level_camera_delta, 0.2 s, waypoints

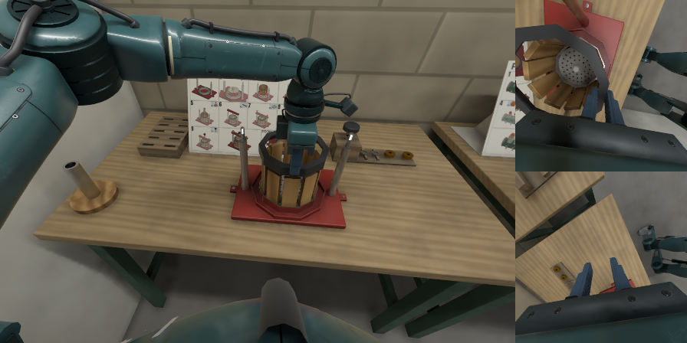R 526 208 302, 0 100 0, -39 0 -92, 33. L 81 313 353, 0 100 -1, -10 -1 -99, 14. Base. Head 5 43. Camera 492, 0 68 73, 100 0 0

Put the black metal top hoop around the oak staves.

R500500500 L500505500502501500486 B500500500
